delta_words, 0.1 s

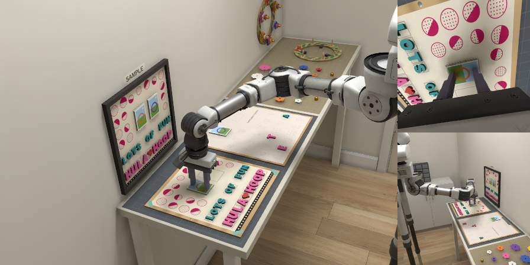R -64 910 1109, 0 100 1, -88 -1 47, 40. Base. Camera 929, -4 54 84, 100 7 0

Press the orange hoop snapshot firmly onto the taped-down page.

R right 0 tipaway 0 close 4 B500500500
